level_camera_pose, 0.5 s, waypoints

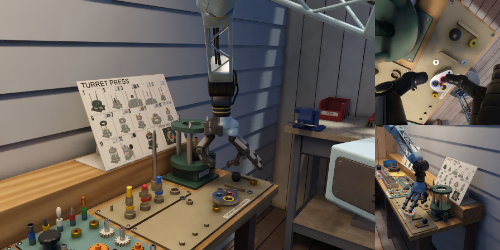R 122 397 1045, 4 100 -1, 98 -4 -18, 36, tips 0 -33 158, 30 125 157, 0 26 160, -30 124 157. Camera 488, 0 24 97, 100 -2 0
R531599511504600499598496482036t500500500i500500500m500500500r500500500

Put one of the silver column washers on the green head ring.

R531609511504600499598496483031t500504500r500501500
